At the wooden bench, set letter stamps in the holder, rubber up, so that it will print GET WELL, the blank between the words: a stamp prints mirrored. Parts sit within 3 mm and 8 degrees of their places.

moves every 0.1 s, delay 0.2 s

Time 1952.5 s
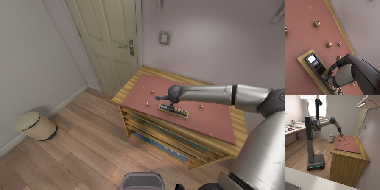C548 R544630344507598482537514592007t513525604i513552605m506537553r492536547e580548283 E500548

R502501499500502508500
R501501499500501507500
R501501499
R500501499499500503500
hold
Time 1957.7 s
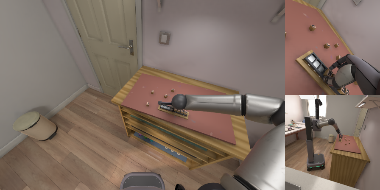C548 R544632343500600499539501592014t513520605i513556605m506538552r492536547e586551278 E500548

Ri500502500m500499507r500499504
Rm500499504r500499504
Rm500499503r500499504
Rm499500502r500499504
hold
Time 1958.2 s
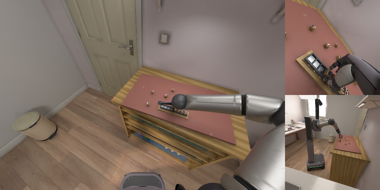C548 R544632343500600499539501592015t513520605i513558605m506536559r492535552e586551278 E500548

Rm500501501
Rt500493500i500507500m500501502
Rt500484500i500516500
Rm500500501
hold
R499498499
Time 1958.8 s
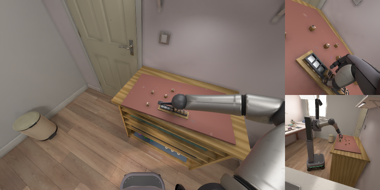C548 R544632343499600499539501592024t513514605i513565606m505537562r492534555e586551278 E500548

R499495499
R500490500
R501485503500499500500
R505483509500495500500
R511483518500490500500
